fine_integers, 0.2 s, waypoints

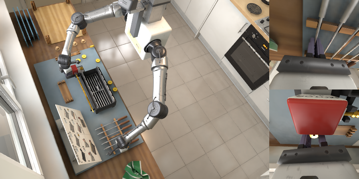R 593 -98 940, 0 0 -100, -22 98 0, 23. L 451 600 856, 0 0 -100, 0 -100 0, 5. Base. Camera 757 858 2454, -34 -35 -87, -87 46 16
59319,-9762,93999,-3495,31210,-50,2314,45111,60007,85606,31403,-5,-20,483,0,0,0

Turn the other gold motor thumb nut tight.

59137,-9782,93987,4024,31154,-52,1434,45025,59984,85602,31414,1,-6,45,-1,-8,4
